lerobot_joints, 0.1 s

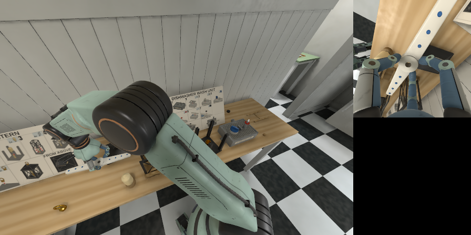R joints -39 35 81 -5 58 54, 446 363 178, 1 1 -100, 97 -22 1, 39, tips 0 -35 146, 20 12 145, -21 13 145. Torso joints 290. Base. Camera 42 170 724, 61 -35 -71, -50 -86 0
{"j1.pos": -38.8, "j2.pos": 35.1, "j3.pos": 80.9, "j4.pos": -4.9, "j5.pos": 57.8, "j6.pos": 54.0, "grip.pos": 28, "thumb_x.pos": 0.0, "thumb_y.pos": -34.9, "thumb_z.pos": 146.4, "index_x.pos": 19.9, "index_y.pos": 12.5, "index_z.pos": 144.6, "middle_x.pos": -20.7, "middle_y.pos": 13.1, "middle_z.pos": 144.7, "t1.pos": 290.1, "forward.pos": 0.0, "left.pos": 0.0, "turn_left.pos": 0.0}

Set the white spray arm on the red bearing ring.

{"j1.pos": -35.7, "j2.pos": 26.9, "j3.pos": 86.7, "j4.pos": -4.0, "j5.pos": 60.4, "j6.pos": 57.4, "grip.pos": 17, "thumb_x.pos": 0.0, "thumb_y.pos": -15.4, "thumb_z.pos": 139.9, "index_x.pos": 17.4, "index_y.pos": 0.0, "index_z.pos": 141.3, "middle_x.pos": -16.1, "middle_y.pos": -1.2, "middle_z.pos": 140.4, "t1.pos": 290.1, "forward.pos": -0.1, "left.pos": -0.2, "turn_left.pos": 0.0}
